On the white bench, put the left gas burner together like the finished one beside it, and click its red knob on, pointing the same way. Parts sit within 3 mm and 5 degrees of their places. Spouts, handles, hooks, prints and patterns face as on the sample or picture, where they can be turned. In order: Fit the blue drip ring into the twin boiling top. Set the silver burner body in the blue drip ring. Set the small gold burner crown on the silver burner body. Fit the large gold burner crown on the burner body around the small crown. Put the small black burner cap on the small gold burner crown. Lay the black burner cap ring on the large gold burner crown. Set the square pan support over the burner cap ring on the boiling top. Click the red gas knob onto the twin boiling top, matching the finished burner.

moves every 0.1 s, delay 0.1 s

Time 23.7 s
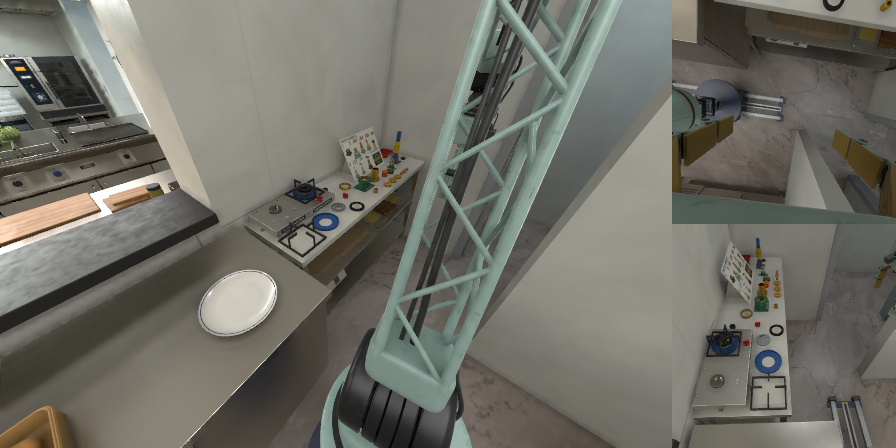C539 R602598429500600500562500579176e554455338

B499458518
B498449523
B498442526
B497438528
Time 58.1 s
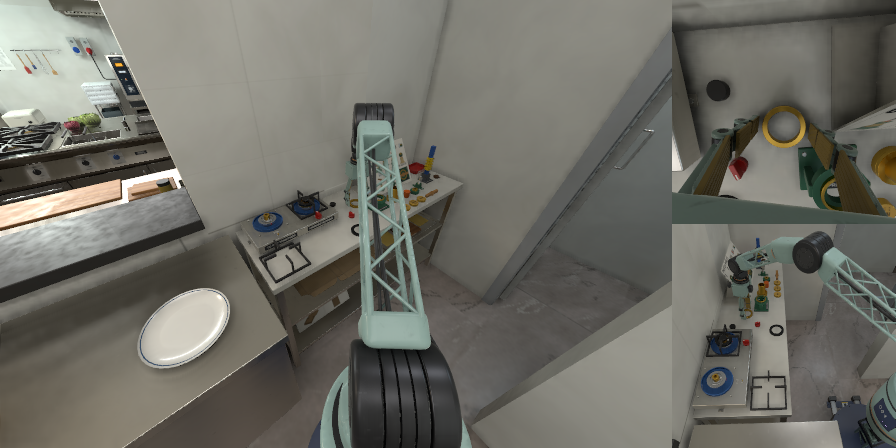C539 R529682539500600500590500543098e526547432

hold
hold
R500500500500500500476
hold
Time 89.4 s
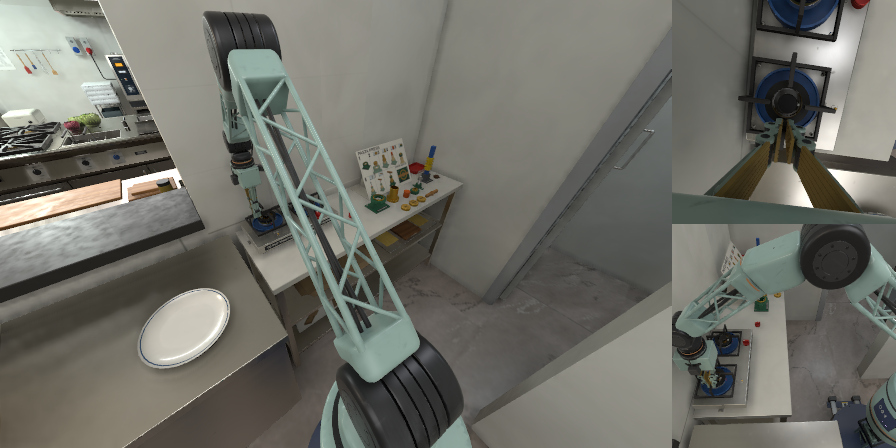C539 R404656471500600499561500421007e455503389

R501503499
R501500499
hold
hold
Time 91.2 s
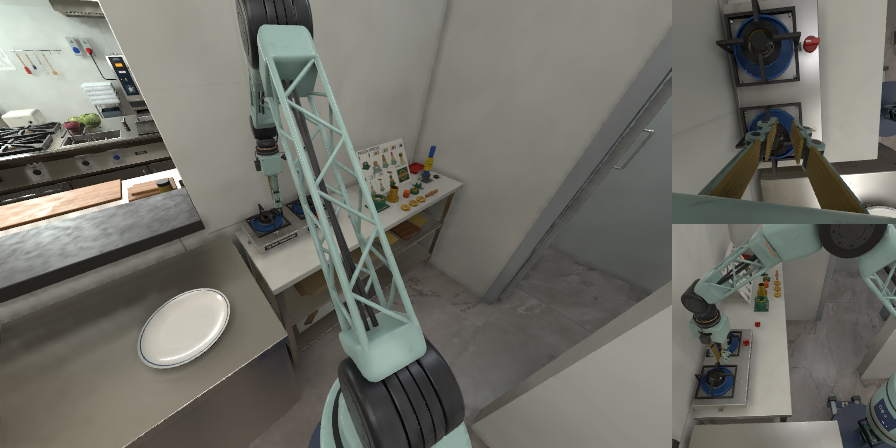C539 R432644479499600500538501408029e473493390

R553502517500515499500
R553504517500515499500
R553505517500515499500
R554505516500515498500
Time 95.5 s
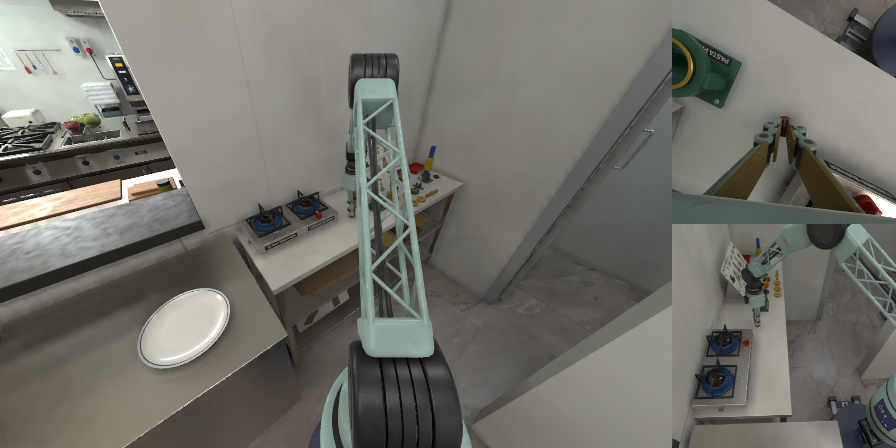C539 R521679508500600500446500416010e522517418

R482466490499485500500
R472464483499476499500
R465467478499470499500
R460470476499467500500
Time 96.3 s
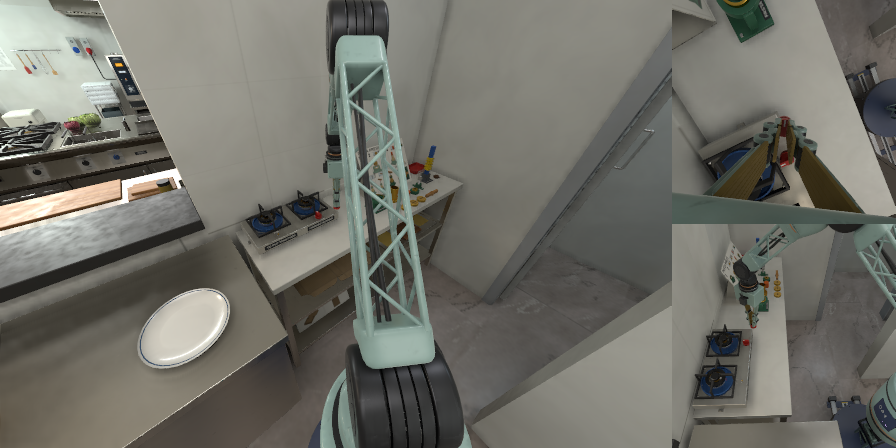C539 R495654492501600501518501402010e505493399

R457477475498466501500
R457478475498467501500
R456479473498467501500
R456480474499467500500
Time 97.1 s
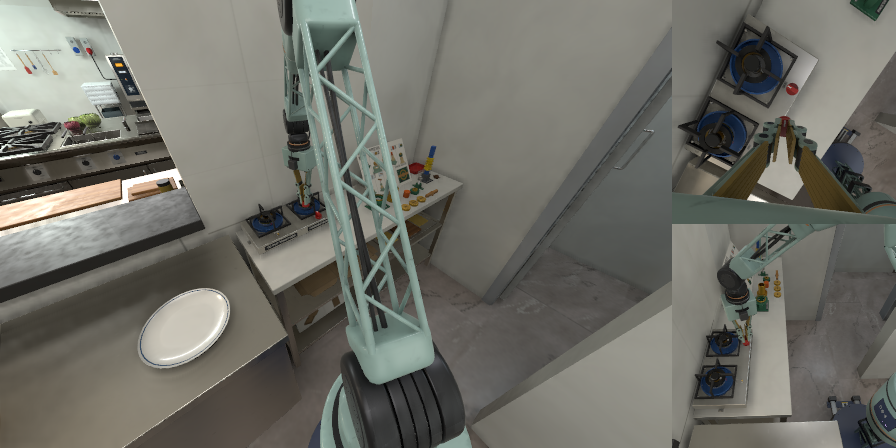C539 R461637472501600502590500455010e489480381

R453497472498466500500
R455508474499466501500
R458519476499467501500
R468534481499467501500
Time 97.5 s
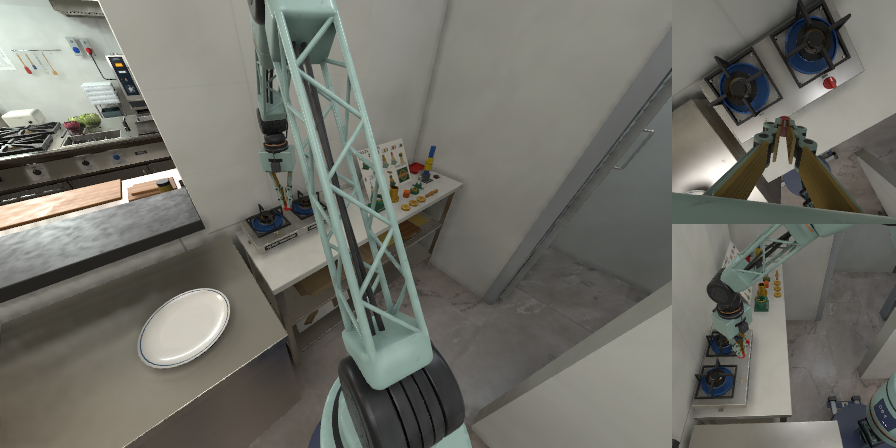C539 R442635460501600501600499503010e479478375

R478545487499467501500
R488548493499470502500
R494543496500474502500
R498531499501484502500
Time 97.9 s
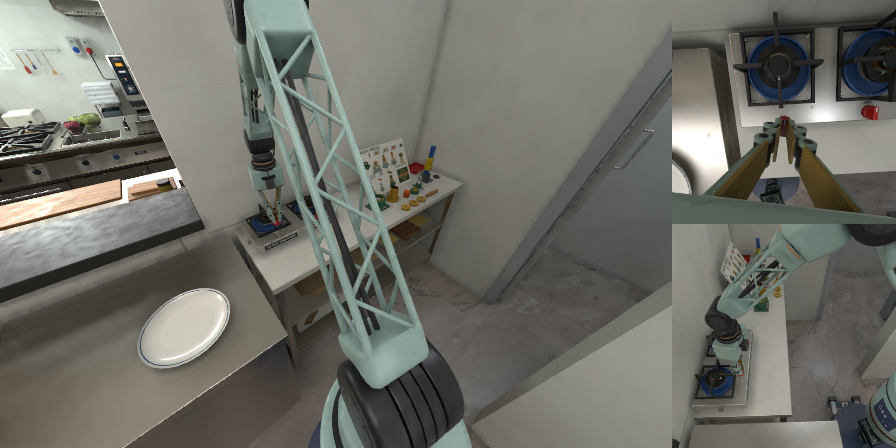C539 R431654454501600499585500553010e469487381

R500520500501494501500
R501508500500499500500
hold
hold
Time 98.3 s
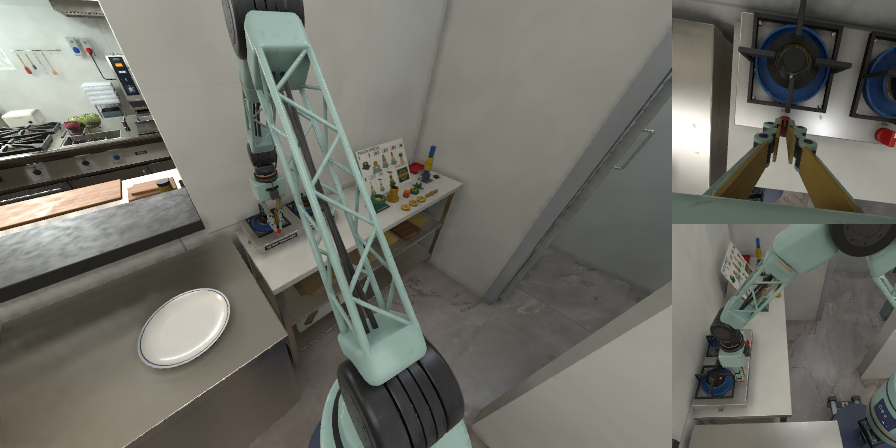C539 R431661454500600500579500561010e468490383

hold
R500505500
R500510500
R500513500
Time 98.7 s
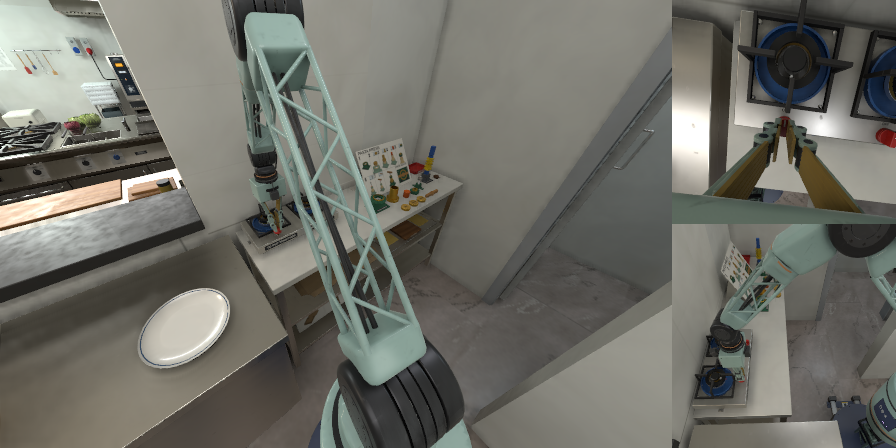C539 R431663454500600499579500561010e467491384

R500512500
R500511500
R500511500
R500513500
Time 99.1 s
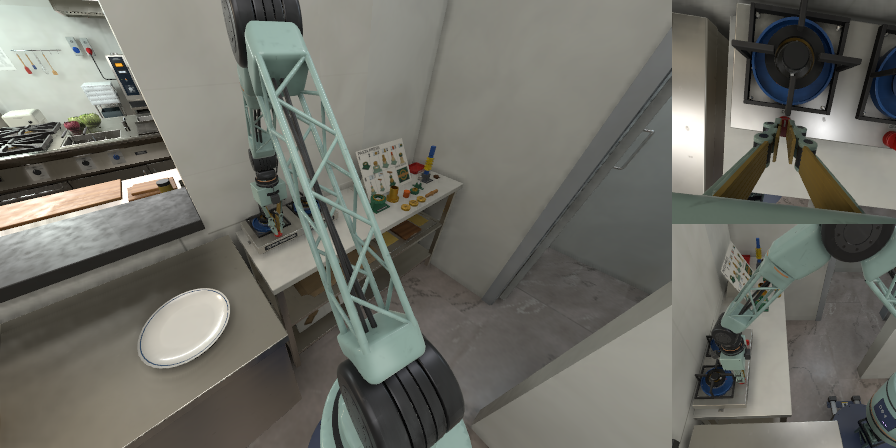C539 R431667454500600500579500561010e466493386

R500517500
hold
hold
R500513500
R500508500
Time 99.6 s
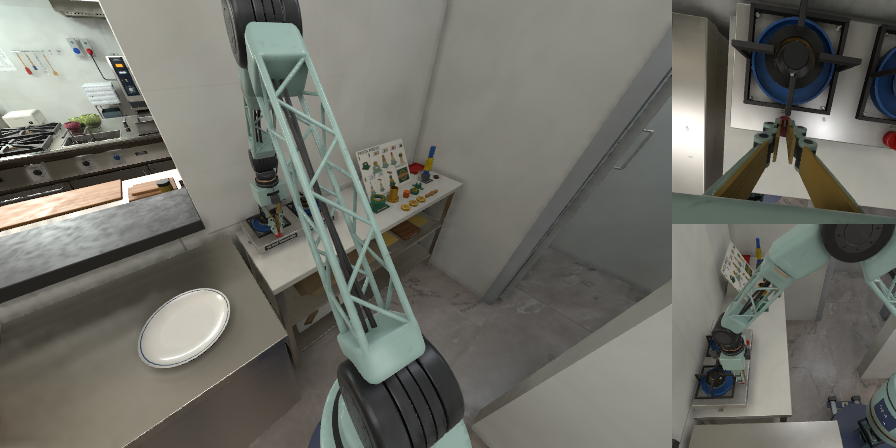C539 R431667454500600500579500561010e466493386

R500504500
R500500500
R500499500
hold
hold
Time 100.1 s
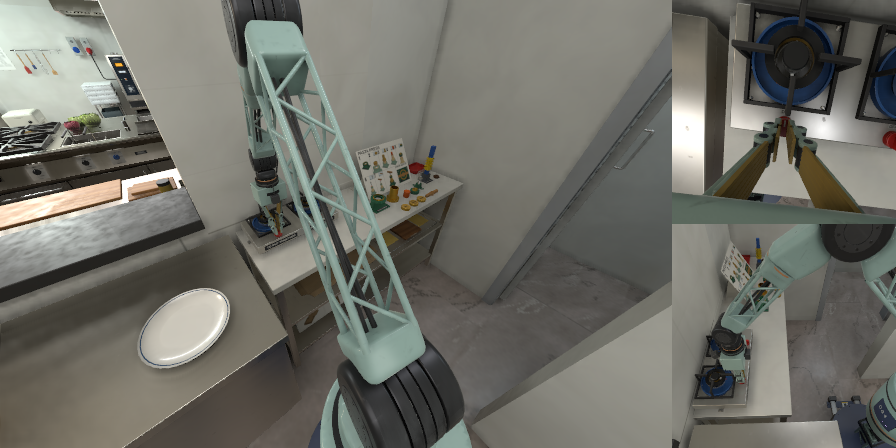C539 R431667454500600500579500561010e467492385

R500499500500500500517
hold
hold
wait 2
R500500500
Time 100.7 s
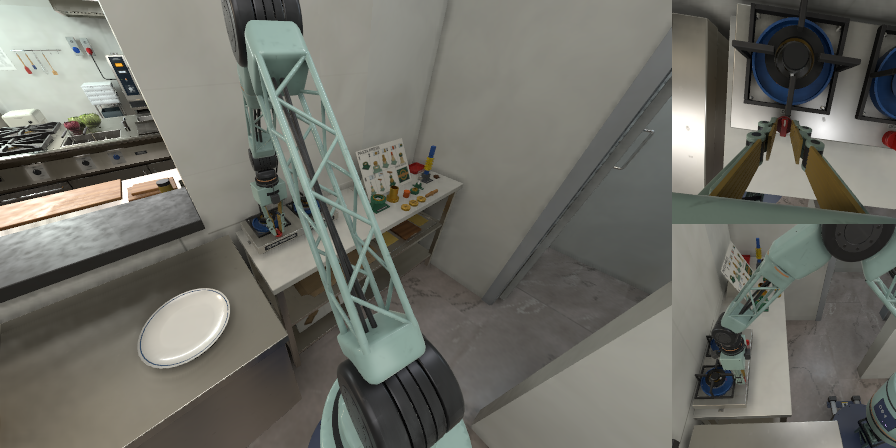C539 R431666454500600500579500561028e467492385

R500497500
R500491500
R501480499
R503468496
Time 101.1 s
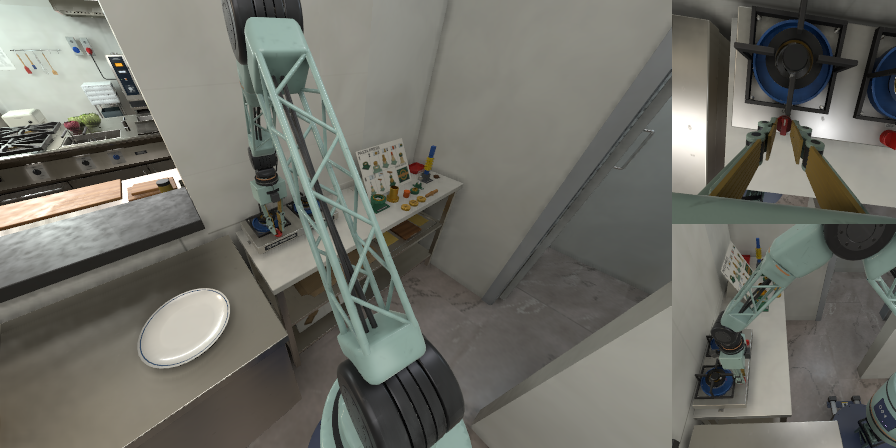C539 R431664454500600500579500561027e467491385

R508461489500500500540
R516459480500500500540
R522462473500500500540
R525465468499500500540
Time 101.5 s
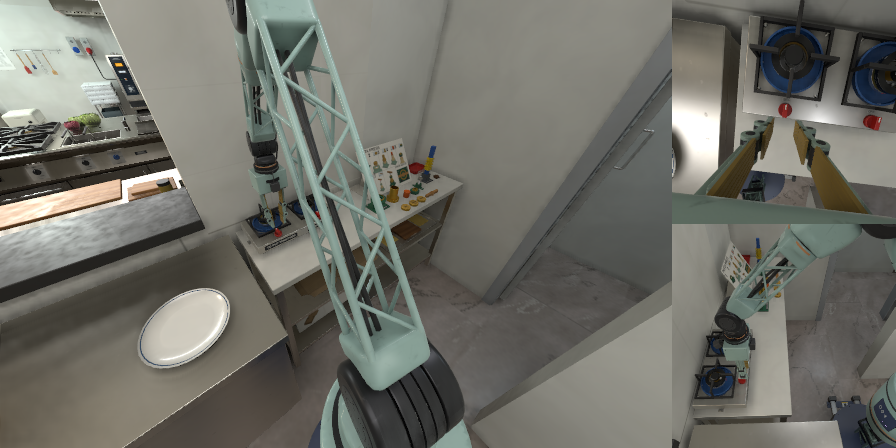C539 R437646446499600501579500561055e475477372

R525469467499500499540
R524472469498500499540
R519479474498500499537
R514488482
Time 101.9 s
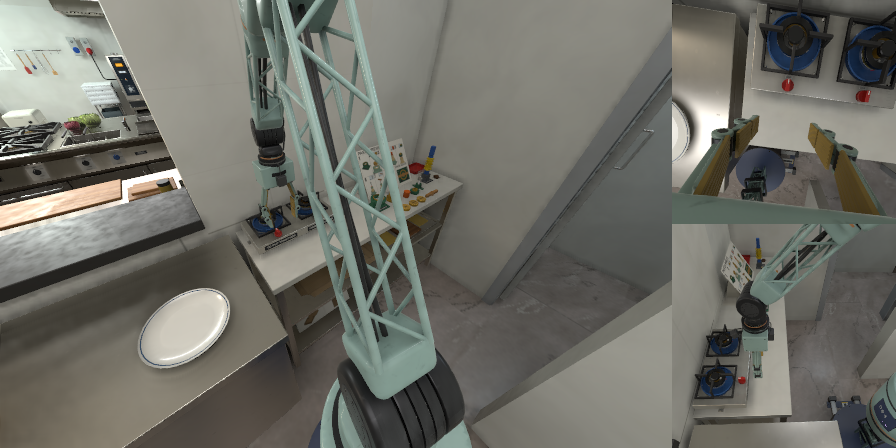C539 R446634434499600502579500561112e484465358

R507495489
R503499496
hold
hold
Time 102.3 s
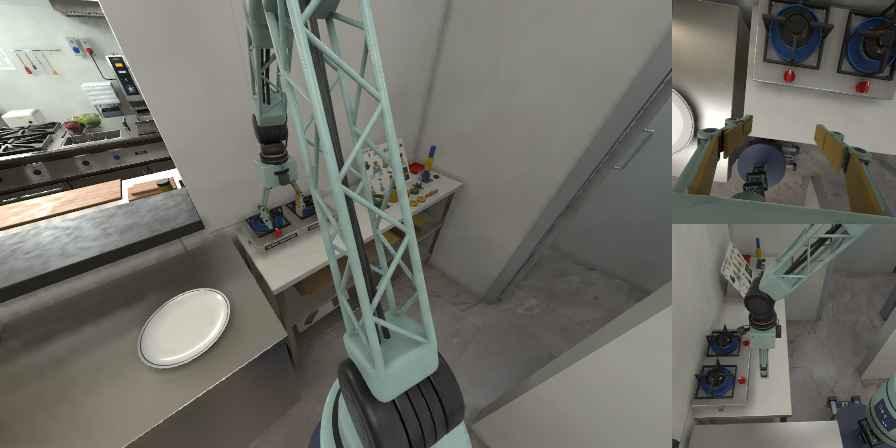C539 R448633431499600501579500561120e485464356

hold
hold
hold
hold
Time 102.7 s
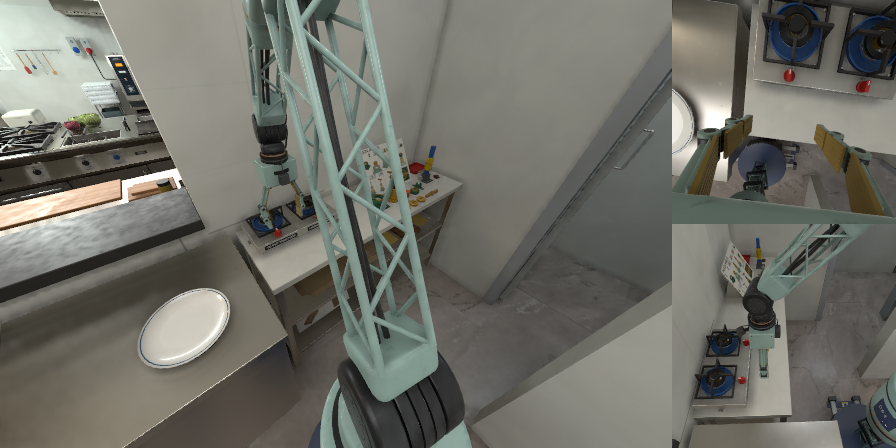C539 R448633431500600500579500561120e485464356

hold
hold
hold
hold
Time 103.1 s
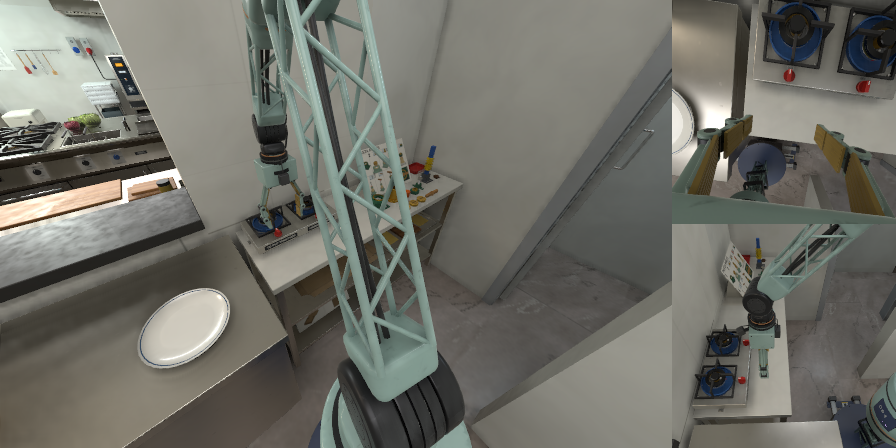C539 R448633431500600500579500561120e485464356

hold
hold
hold
hold
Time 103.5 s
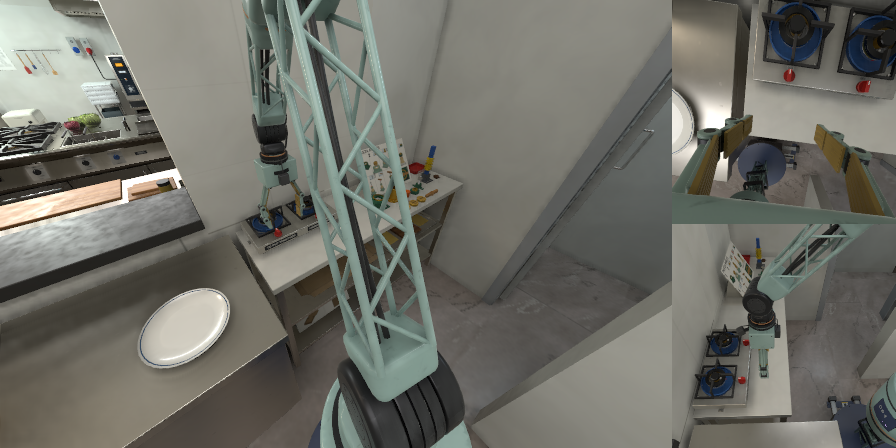C539 R448633431500600500579500561120e485464356

done
